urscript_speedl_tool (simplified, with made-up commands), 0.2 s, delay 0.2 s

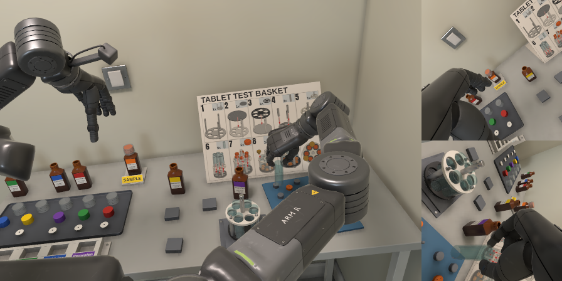R 132 571 794, -7 90 44, -99 0 -14, 11, tips 15 29 125, 16 65 125, 6 43 69, -10 41 61, -22 40 55. L -272 315 643, 0 100 0, -2 0 -100, 96, tips 15 12 123, 21 -106 124, 4 -106 125, -13 -107 122, -28 -104 102. Base. Camera 721, -6 51 86, 99 11 0

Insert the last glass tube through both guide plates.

right: speedl(in_tool([0.067, 0.152, -0.167, -0.23, 0.01, -0.51]), a=5)
right: rq_move(255)
right: set_thumb([0.000, 0.000, 0.000])
right: set_index([0.000, 0.000, 0.000])
right: set_middle([0.000, 0.000, 0.000])
right: set_ring([0.000, 0.000, 0.000])
right: set_little([0.000, 0.000, 0.000])
left: speedl(in_tool([0.001, 0.002, -0.001, 0.00, 0.00, 0.00]), a=5)
left: rq_move(0)
left: set_thumb([0.000, 0.000, 0.000])
left: set_index([0.000, 0.000, 0.000])
left: set_middle([0.000, 0.000, 0.000])
left: set_ring([0.000, 0.000, 0.000])
left: set_little([0.000, 0.000, 0.000])
set_base([0.000, 0.000, 0.00])
